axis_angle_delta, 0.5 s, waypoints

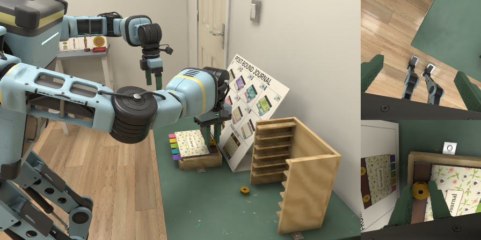R 595 -87 72, -1 0 -100, -95 -31 1, 25. L 434 225 161, 0 0 -100, 27 -96 0, 110. Base. Camera 390 -822 543, 12 88 -46, 99 -16 -3

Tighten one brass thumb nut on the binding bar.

right position: -0.1 0.0 0.0; rotation: -0.01 0.01 -1.00 61.4; gripper: 2.2
left position: 0.0 0.0 0.0
base: 0.0 0.0 0.0
